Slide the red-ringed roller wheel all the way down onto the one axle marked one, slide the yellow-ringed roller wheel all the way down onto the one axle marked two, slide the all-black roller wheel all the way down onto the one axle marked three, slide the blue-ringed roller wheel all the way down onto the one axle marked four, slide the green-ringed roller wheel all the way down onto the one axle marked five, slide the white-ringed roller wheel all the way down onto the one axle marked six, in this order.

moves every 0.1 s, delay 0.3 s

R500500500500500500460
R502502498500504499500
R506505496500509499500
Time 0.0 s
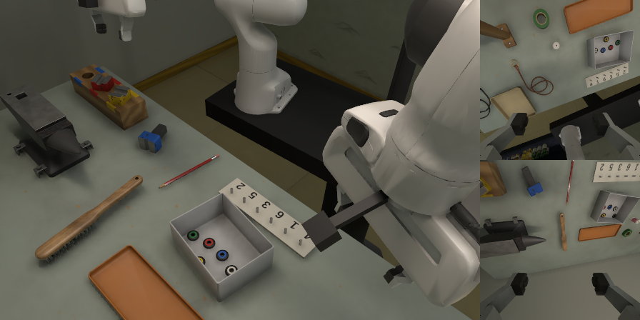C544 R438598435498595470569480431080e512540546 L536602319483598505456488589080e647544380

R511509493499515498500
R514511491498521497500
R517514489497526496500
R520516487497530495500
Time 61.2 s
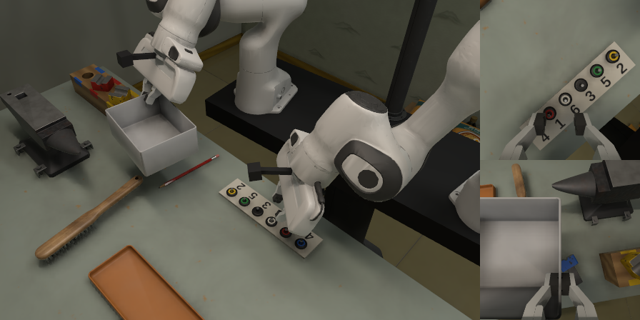C544 R446643443452580464440500580003e490547558 L519665384454589497494500600035e621548382

R511501485 L511487493500498502500
R511501485 L511487493
R513502481 L512486492500498501500
R519505472e509492463 L516483489500498502500e536502483
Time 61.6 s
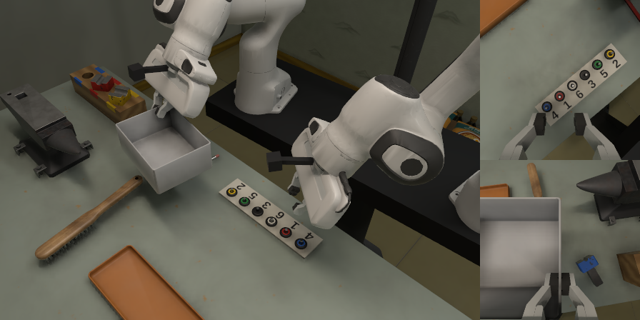C544 R454644433452580464440500580003e489544547 L526655380451587495489500599035e633543389

R525507464e516491452 L517482488500498502500e540505480
R529509460e521494448 L514485488500498502500e533505485
R527511461 L508491495500499501500
R527514461 L504496498
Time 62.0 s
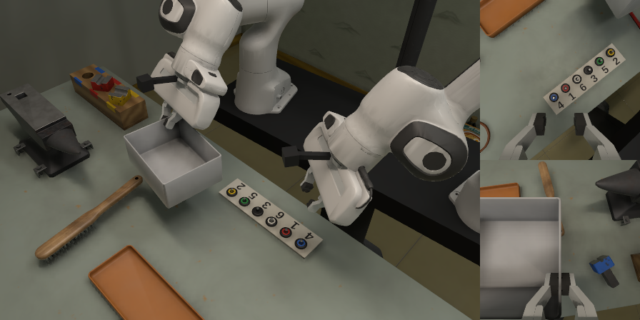C544 R460645423452580464440500580003e491541535 L532649377450586493487500599035e645542385

R526517463
R525522466499499500500
R521526469
R516528476e527517459 L500500499
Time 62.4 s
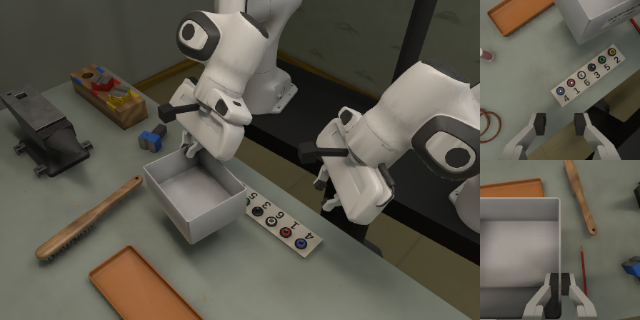C544 R471650408452580464440500580003e502540512 L536645374448585492485500599035e655544381

R510527485e522517468
R504522492e519515476
R501515497e514511484
R500509500e509507491
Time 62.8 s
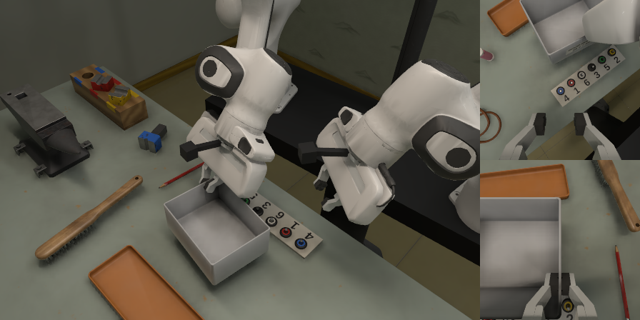C544 R482662392452580464440500580003e517546492 L536645374448585492485500599035e655544381

R500505500500500500537e507504495
Re507503497
R499501500
hold
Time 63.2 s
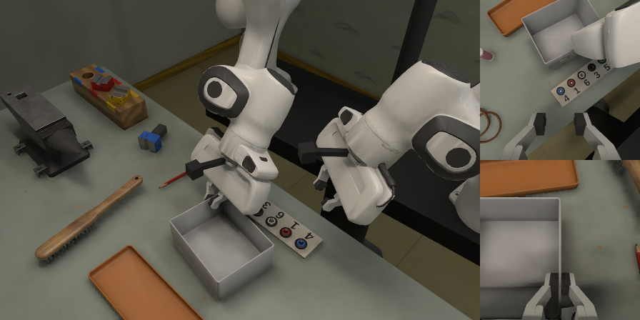C544 R484670390452580463439500580003e524551484 L536645374448585492485500599035e655544381

hold
hold
hold
hold
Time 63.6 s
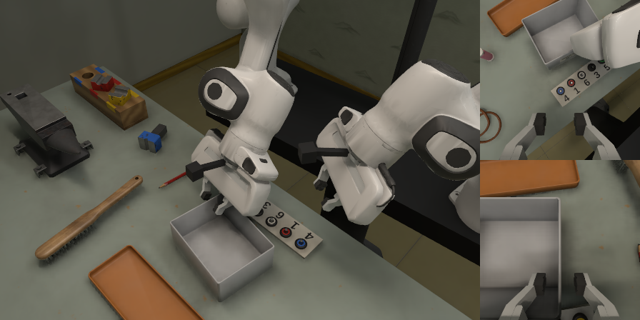C544 R484670390452580463440500580035e526552483 L536645374448585492485500599035e655544381

R502492502
R503483504
R504475508
R503470512
R501466517
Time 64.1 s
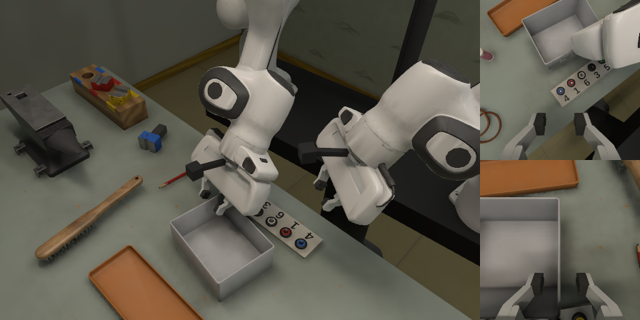C544 R484670390452580464440500580040e525551484 L536645374448585492485500599035e655544381

R499464521
R497465524e448488555
R496467526e450496554
R495472523
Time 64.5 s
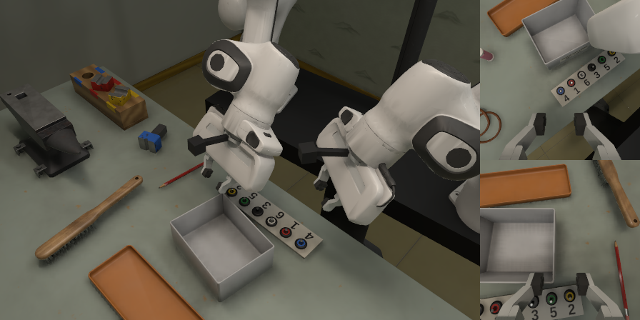C544 R485658394452580463439500579040e515543500 L536645374448585492485500599035e655544381

R495479519
R496487513
R498491508
R499496504
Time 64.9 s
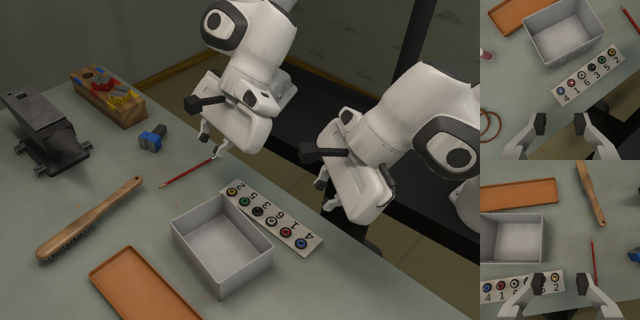C544 R483642406452580463439501579040e494540522 L536645374448585492485500599035e655544381

R499499502
hold
hold
hold
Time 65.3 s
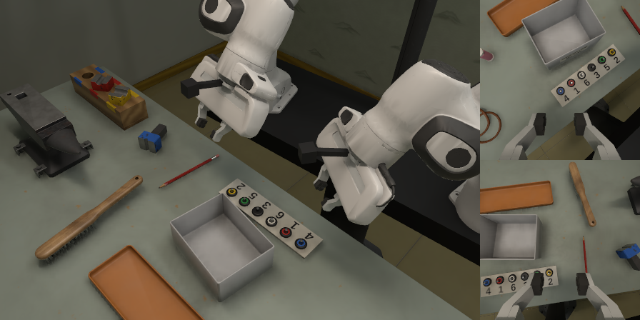C544 R482638410452580463439500580040e488542530 L536645374448585492485500599035e655544381

hold
hold
hold
hold
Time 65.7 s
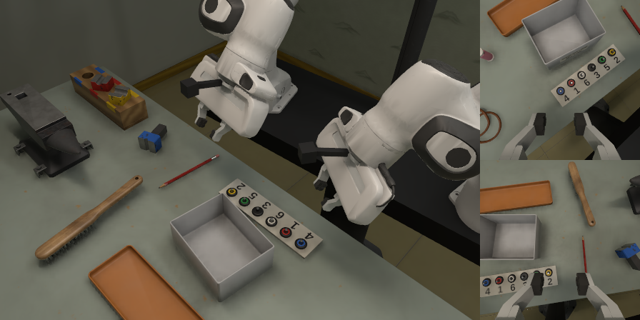C544 R482638411452580464440500580040e488542530 L536645374448585492485500599035e655544381

hold
hold
hold
hold
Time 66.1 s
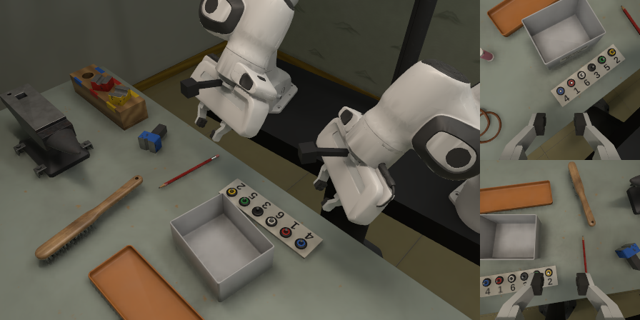C544 R482638411452580464440500580040e488542530 L536645374448585492485500599035e655544381

done
